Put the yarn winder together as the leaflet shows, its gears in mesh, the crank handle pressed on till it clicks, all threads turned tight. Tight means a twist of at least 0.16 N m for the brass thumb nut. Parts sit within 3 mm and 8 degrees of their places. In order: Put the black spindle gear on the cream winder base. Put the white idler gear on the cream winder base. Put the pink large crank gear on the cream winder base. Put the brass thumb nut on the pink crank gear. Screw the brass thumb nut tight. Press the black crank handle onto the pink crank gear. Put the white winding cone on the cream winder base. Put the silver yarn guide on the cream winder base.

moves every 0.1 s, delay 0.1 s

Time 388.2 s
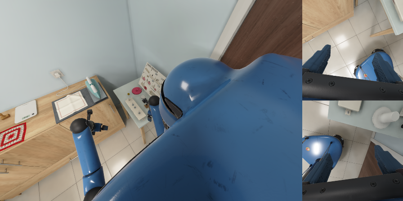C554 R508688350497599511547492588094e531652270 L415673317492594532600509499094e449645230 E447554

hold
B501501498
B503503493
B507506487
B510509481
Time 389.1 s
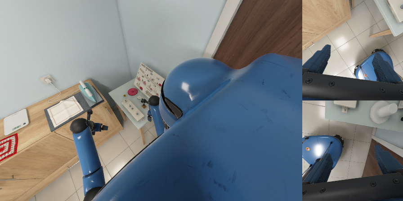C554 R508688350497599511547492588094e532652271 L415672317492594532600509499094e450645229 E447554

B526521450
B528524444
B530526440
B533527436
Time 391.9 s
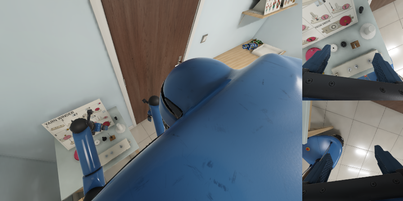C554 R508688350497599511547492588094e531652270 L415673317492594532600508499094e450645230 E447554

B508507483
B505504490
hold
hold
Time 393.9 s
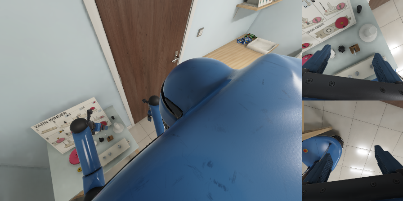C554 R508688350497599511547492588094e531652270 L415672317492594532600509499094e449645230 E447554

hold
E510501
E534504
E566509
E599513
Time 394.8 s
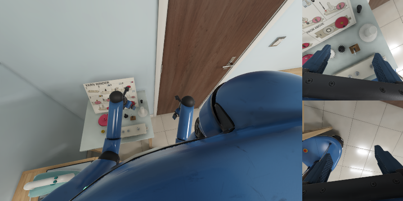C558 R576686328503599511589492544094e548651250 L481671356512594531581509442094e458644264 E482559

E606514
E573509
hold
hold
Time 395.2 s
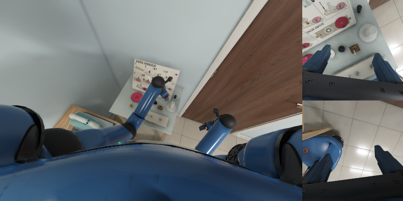C562 R610685288508599508600492500094e551650230 L537670355524594522546509412094e476643283 E508562

hold
hold
hold
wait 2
L496506503501499499460
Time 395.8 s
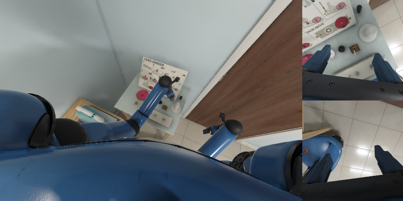C562 R611685286508599508600492498094e551650230 L539670354525594522545509411094e477643284 E509562

L492513506502497497460
L488522509504496494460
L484530512505495492500
L481537513505494490500
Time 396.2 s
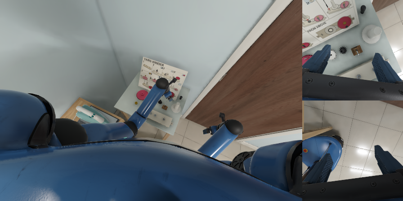C562 R611685286508599508600492498094e551650230 L534680358531591528551509414094e471646279 E509562

L480541513505493489500
L483543510505493489460
L486542507504494489468
L489536504502496491500
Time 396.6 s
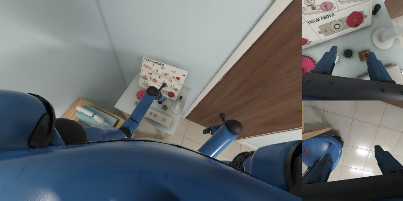C562 R611685286508599508600492498094e551650230 L528696363541584536559506420053e463649272 E509562

L493529501501497493500
L496521500500497495500
L497513500500498496500
hold
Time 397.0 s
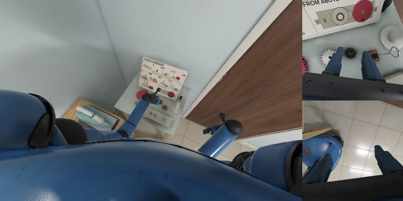C562 R611685286508599508600492498094e551650229 L525708363547579539563500423042e461649270 E509562

L500501499
hold
hold
L500500500
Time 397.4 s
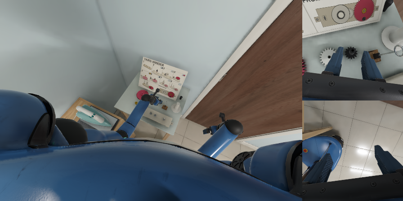C562 R611685286508599508600492498094e551650230 L525709363548579539563500423042e461649270 E509562

hold
L502503501
L505508504
L507513506500501500500
L508515506
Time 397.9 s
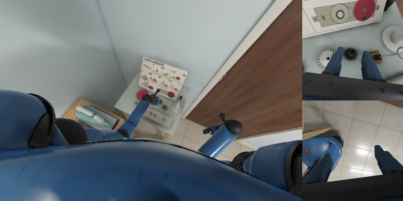C562 R611685286508599508600492498094e551650230 L527712365548579539563500422042e463649273 E509562

L507515505
L505511504
L503506502
L501502501
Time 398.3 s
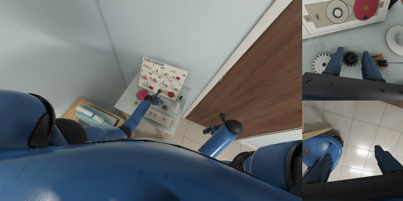C562 R611685286508599508600492498094e551650229 L529717367548579539563500422042e465648276 E509562

hold
hold
L500500500500500500460
L500500500500501500460
L500499500500501500460
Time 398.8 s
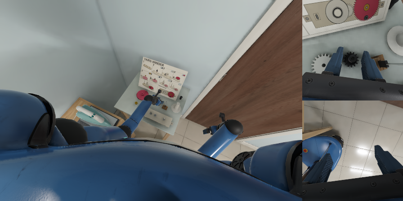C562 R611685286508599508600492498094e551650229 L529717367548579538562500422042e465648276 E509562

hold
L500500500500500500469
hold
hold
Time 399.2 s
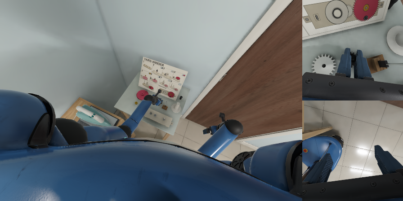C562 R611685286508599508600492498094e551650230 L529717367548579538562500422013e465648277 E509562

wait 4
L500493500
L499485498
L495478493500501500500
L489474486500503500500
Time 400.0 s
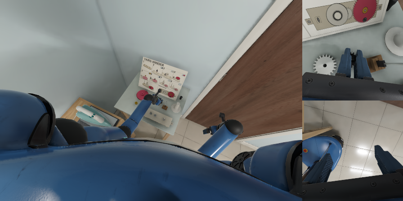C562 R611685286508599508600492498094e551650229 L528711365549579538562500421013e463648273 E509562

L482476475500505500500
L476481466500507500500
L473483463500508500500
L473484463500508500500
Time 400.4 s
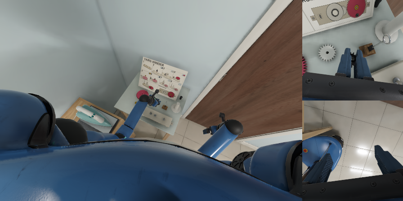C562 R611685286508599508600492498094e551650230 L518702352552579533554500416013e456651259 E509562

L475485465500508500500
R500500500 L477487468500508500500
L481496474500506499500
L487505482500504499500
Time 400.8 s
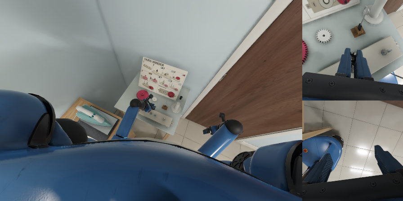C562 R611685286508599508600492498094e551650230 L509697339555579528545501411013e451650245 E509562

L493510491
L498510497
L500506499
L500502500
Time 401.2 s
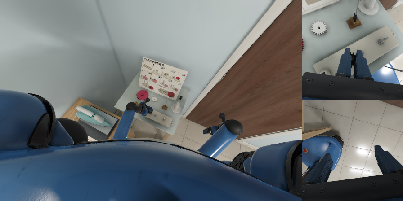C562 R611685286508599508600492498094e551650229 L506701335556578527543500410013e450650243 E509562

hold
hold
L500503500499500501500
L500506500
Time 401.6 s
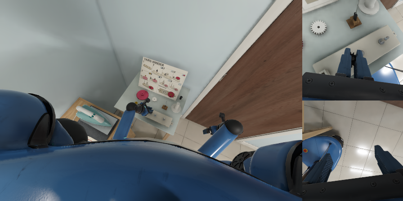C562 R611685286508599508600492498094e551650230 L506702335556579526543500410013e450650244 E509562

L500507500500499500500
L500507500
L499508499
hold
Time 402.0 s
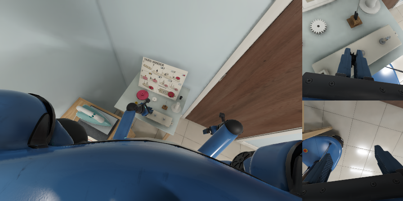C562 R611685287508599508600492498094e551650230 L506702336556578528544500410013e450650244 E509562

hold
L500504499
L500501499
L500498499
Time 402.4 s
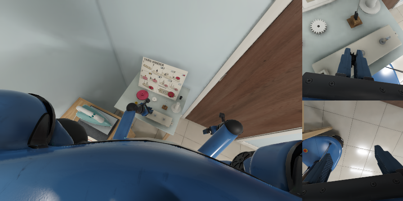C562 R611685286508599508600492498094e551650229 L506702335555579527544500410013e450650243 E509562

L500496499
hold
hold
hold
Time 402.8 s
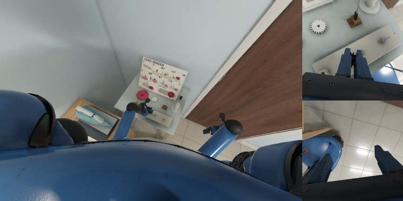C562 R611685286508599508600492498094e551650230 L506701335555579527544500410013e450650243 E509562

hold
L499503501
L499505501
L500506500
L500507500
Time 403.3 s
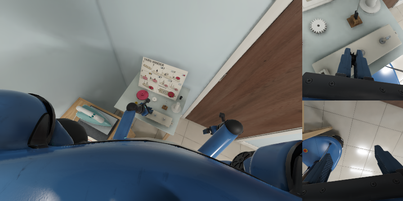C562 R611685286508599508600492498094e551650230 L506702336556579527544500410013e450650243 E509562

L500508500
hold
hold
L500504500
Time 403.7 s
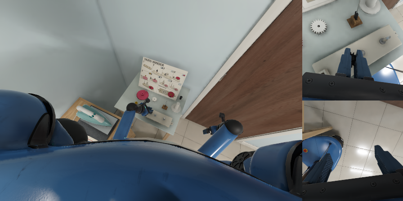C562 R611685287508599508600492498094e551650230 L506702336556578527544500410013e451650244 E509562

L500501500
L500498500
L500496500
hold
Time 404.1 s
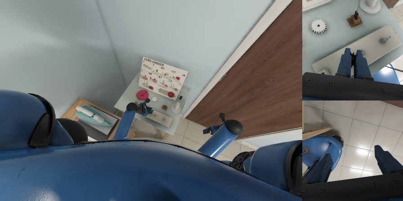C562 R611685286508599508600492498094e551650229 L506702335555579527544500410013e450650243 E509562

hold
hold
hold
L501503500
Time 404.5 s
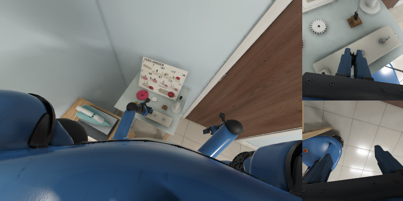C562 R611685286508599508600492498094e551650230 L506701336555579527544500410013e450650244 E509562

L501506500
L500506500
L500507500
L500508500500500500500
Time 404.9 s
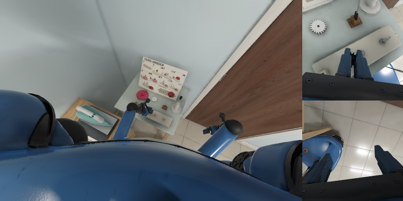C562 R611685287508599508600492498094e551650230 L507702336556578527544500410013e451650244 E509562

hold
hold
L500505500
L500501500
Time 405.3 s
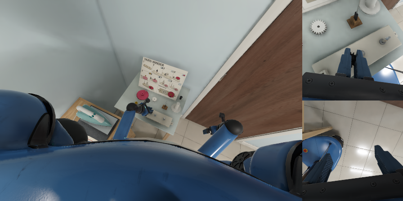C562 R611685287508599508600492498094e551650230 L506702336556578527544500410013e451650244 E509562

L500499500
L500497500
L500496499
hold
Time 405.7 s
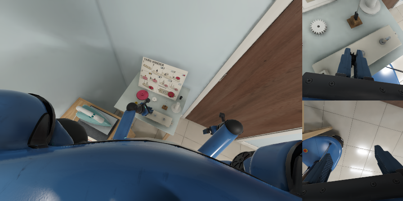C562 R611685286508599508600492498094e551650229 L506701335556579527544500410013e450650243 E509562

hold
hold
L499503500
L498506500
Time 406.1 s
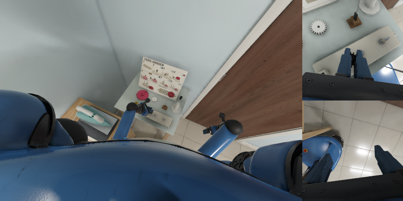C562 R611685286508599508600492498094e551650229 L506702335556579527544500410013e450650243 E509562

L499507500
L499508500500499501500
hold
hold
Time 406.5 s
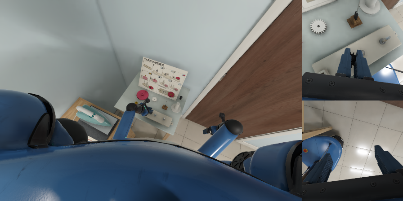C562 R611685287508599508600492498094e551650230 L506702336556578528544500410013e450650244 E509562

hold
L499505500
L499502500
L499499500
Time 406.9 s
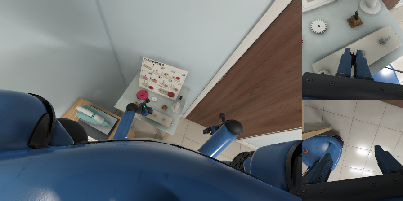C562 R611685286508599508600492498094e551650230 L506702336556578528544500410013e450650243 E509562

L499497500
hold
L500498499
hold
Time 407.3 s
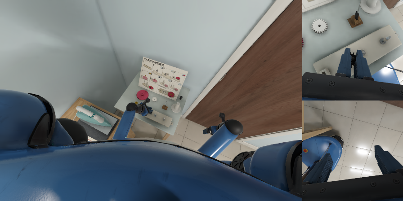C562 R611685286508599508600492498094e551650229 L506702335555579527544500410013e450650243 E509562

hold
L502503500
L503506499
L502506499
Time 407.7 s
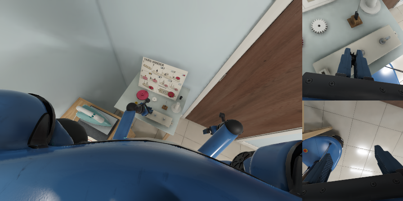C562 R611685286508599508600492498094e551650229 L507702335555579528544500410013e450650243 E509562

L500507499
hold
hold
hold
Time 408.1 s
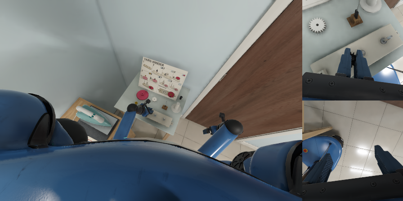C562 R611685286508599508600492498094e551650229 L507704335555579528544500410013e450650243 E509562

L500505499
L500509499
L499512499
L499512499
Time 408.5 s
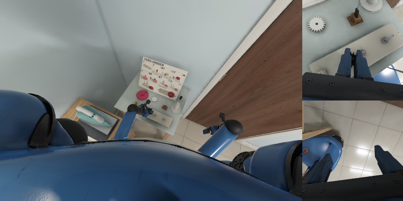C562 R611685286508599508600492498094e551650229 L507708335555578528545500410013e450650243 E509562

L500510499
L500508499
hold
hold
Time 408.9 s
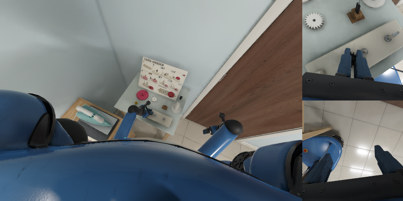C562 R611685286508599508600492498094e551650229 L507711335555579528545500410013e450650244 E509562

hold
L499501499500501500519
hold
hold
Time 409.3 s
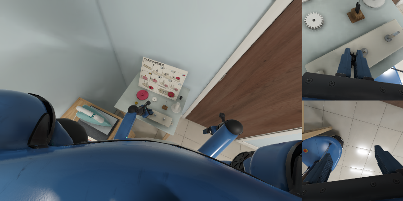C562 R611685286508599508600492498094e551650229 L507711335556578527544500410013e450650244 E509562

L500500500
L500499501
hold
hold
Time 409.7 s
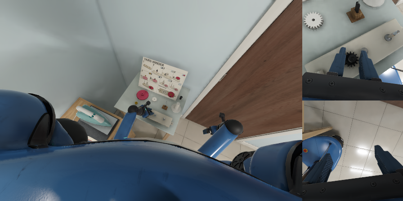C562 R611685286508599508600492498094e551650229 L507711335555579527544500410032e450650244 E509562

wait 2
L497494499500500500540
L495487498499499500540
L497484503497496499540
L502484512494492498538
